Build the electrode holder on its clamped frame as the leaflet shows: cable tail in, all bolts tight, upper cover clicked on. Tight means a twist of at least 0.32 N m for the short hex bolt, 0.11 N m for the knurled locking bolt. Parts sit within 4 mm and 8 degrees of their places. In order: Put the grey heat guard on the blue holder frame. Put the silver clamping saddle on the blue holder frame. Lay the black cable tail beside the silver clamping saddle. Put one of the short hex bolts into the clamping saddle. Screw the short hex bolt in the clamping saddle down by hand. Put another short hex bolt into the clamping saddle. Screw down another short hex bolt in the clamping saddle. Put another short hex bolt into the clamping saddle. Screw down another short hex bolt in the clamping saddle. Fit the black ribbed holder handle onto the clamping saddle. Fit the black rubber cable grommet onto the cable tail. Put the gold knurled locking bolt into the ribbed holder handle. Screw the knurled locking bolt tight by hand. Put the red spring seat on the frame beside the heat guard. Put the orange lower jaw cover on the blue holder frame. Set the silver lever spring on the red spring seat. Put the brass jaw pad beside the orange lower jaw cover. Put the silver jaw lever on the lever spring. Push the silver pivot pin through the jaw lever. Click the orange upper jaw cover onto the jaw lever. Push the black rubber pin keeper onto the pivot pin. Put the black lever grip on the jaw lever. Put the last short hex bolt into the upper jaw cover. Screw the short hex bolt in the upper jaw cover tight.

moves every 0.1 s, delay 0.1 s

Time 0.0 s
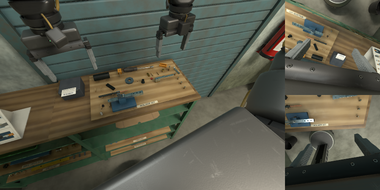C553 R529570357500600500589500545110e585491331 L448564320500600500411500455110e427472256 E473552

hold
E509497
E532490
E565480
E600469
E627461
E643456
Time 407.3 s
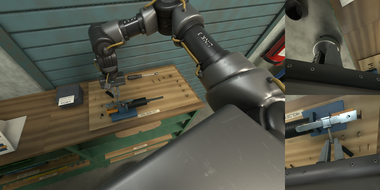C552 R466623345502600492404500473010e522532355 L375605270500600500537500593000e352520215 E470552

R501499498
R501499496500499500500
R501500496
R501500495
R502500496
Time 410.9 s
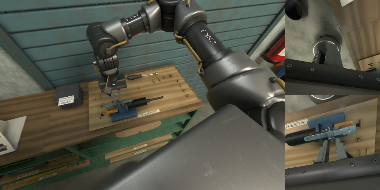C552 R468619337502600492404500473018e523530355 L375605270500600500537500593000e352520215 E470552

R500471500
R501478500
R501488501
hold
hold
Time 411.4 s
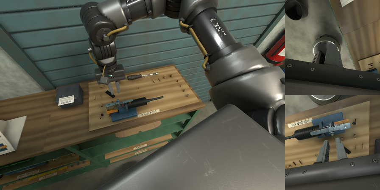C552 R468608337502600492404500473018e525519352 L375605270500600500537500593000e352520215 E470552

hold
B500500501
B500500511
B500500528
R499499499 L499500499 B500500547
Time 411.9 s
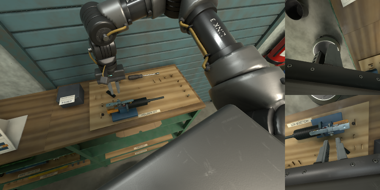C552 R468608337502600492404500473018e525519351 L375604270500600500537500593000e352520217 E470552

R497499498500499499500 L498501497 B500500558
B500500559
B500500551
B500500533
L503498502 B500500514
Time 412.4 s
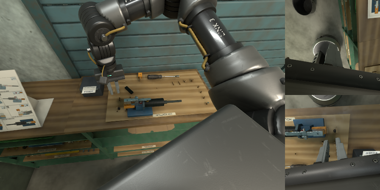C552 R468608337503600492404501472018e526519352 L375605270501600500537499593000e353520218 E470552

R504500502 L503498503
hold
hold
hold
R499500499
